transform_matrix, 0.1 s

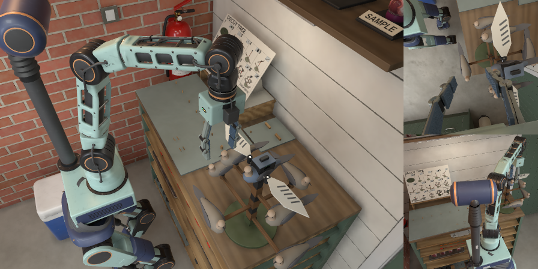R 329 -286 450, 1 0 -100, 100 7 1, 69. Base. Camera 35 -785 1092, 30 63 -72, 90 -43 0
matrix: -0.067 0.998 0.006 0.329 0.998 0.067 -0.001 -0.286 -0.002 0.006 -1.000 0.450; gripper: 0.069
base: 0.000 0.000 0.000

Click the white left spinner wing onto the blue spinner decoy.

matrix: -0.067 0.998 0.000 0.304 0.998 0.067 0.001 -0.286 0.001 0.000 -1.000 0.455
